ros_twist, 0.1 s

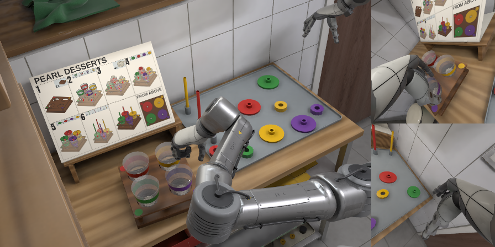R 675 -272 246, 0 0 -100, 94 34 0, 104, tips 9 -10 133, 25 112 135, 6 113 135, -11 113 131. L 538 441 158, 2 -2 -100, -63 -77 0, 38, tips 12 -13 134, 16 -89 135, 7 -47 80, -10 -43 71. Base. Camera -228 864 1112, 64 -36 -68, -55 -83 -8

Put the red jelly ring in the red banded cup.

right_twist: {linear: {x: 0.000, y: 0.000, z: 0.000}, angular: {x: 0.00, y: 0.00, z: 0.00}}
right_gripper: {position: 0.104}
right_thumb: {thumb_x: 0.000, thumb_y: 0.000, thumb_z: 0.000}
right_index: {index_x: 0.000, index_y: 0.000, index_z: 0.000}
right_middle: {middle_x: 0.000, middle_y: 0.000, middle_z: 0.000}
right_ring: {ring_x: 0.000, ring_y: 0.000, ring_z: 0.000}
left_twist: {linear: {x: 0.052, y: -0.138, z: -0.026}, angular: {x: -0.04, y: 0.00, z: -0.71}}
left_gripper: {position: 0.039}
left_thumb: {thumb_x: 0.000, thumb_y: 0.000, thumb_z: 0.000}
left_index: {index_x: 0.000, index_y: 0.000, index_z: 0.000}
left_middle: {middle_x: 0.000, middle_y: 0.000, middle_z: 0.000}
left_ring: {ring_x: 0.000, ring_y: 0.000, ring_z: 0.000}
cmd_vel: {linear: {x: 0.000, y: 0.000}, angular: {z: 0.00}}
